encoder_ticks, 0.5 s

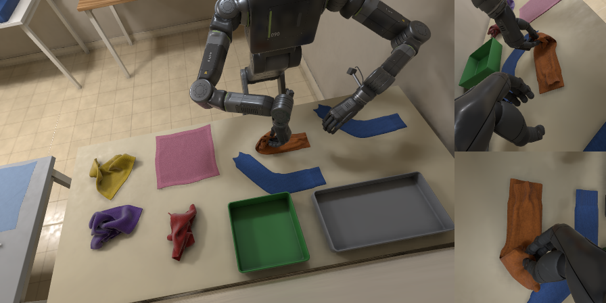R joints 62 29 -71 98 -114 95 -173, 402 -121 72, -33 -48 -81, 45 68 -58, 0, tips 17 47 122, 21 60 127, 3 53 124, -13 50 122, -28 52 109. L joints 58 51 -65 109 85 -60 -25, 418 131 112, 0 0 -100, -27 96 0, 50, tips 15 -14 124, 21 -79 125, 4 -79 125, -12 -79 122, -27 -81 110. Torso joints 324. Base. Camera 920 -311 910, -50 -1 -87, 15 98 -10
2755,2383,1236,3163,746,3126,81,0,17,47,122,21,60,127,3,53,124,-13,50,122,-28,52,109,2706,2623,1308,3285,3014,1361,1763,50,15,-14,124,21,-79,125,4,-79,125,-12,-79,122,-27,-81,110,324,0,0,2048

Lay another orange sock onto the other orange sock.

2782,2347,1194,3126,755,3125,86,0,19,69,109,20,38,118,4,47,121,-13,49,122,-28,51,109,2707,2623,1308,3285,3015,1360,1763,50,15,-14,124,21,-79,125,4,-79,125,-12,-79,122,-27,-81,110,323,0,0,2048
